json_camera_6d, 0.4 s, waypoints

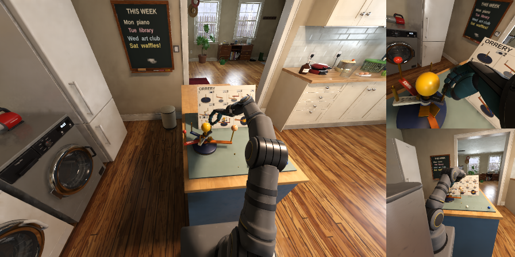R 108 -35 740, -47 77 43, -47 -63 62, 11, tips 13 28 104, 20 50 104, 5 53 106. Base. Head -5 39. Camera 1479, 0 -77 -63
{"arm": {"position": [0.108, -0.035, 0.740], "rotation": [-0.751, -0.092, -0.654, -0.467, -0.627, 0.624], "gripper": 0.011, "thumb": [0.013, 0.028, 0.104], "index": [0.020, 0.050, 0.104], "middle": [0.005, 0.053, 0.106]}, "base": [0.000, 0.000, 0.000], "head": [-0.086, 0.687]}

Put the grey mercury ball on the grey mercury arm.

{"arm": {"position": [0.107, -0.029, 0.744], "rotation": [-0.751, -0.092, -0.654, -0.467, -0.627, 0.624], "gripper": 0.000, "thumb": [0.013, 0.037, 0.102], "index": [0.019, 0.048, 0.104], "middle": [0.005, 0.047, 0.104]}, "base": [0.000, 0.000, 0.000], "head": [-0.084, 0.687]}
